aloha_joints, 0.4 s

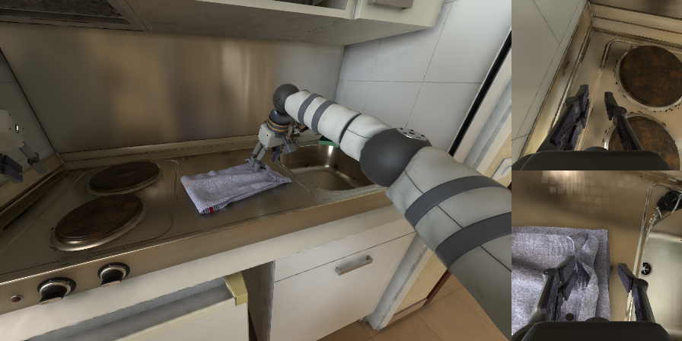R joints 118 24 95 40 -95 -78 3, 661 -249 943, 43 5 -90, 23 -97 5, 70. L joints 133 33 74 53 -92 -73 35, 650 337 1015, 55 16 -82, 27 -96 -1, 26. Torso joints 404. Camera 133 -30 1197, 84 -29 -45, -33 -94 0
[2.329, 0.585, 1.295, 0.933, -1.613, -1.275, 0.616, 0.22, 2.065, 0.410, 1.658, 0.702, -1.661, -1.367, 0.057, 0.58, 0.404]

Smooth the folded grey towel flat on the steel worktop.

[2.329, 0.584, 1.295, 0.933, -1.613, -1.275, 0.617, 0.22, 2.061, 0.432, 1.653, 0.594, -1.630, -1.327, -0.065, 0.58, 0.404]
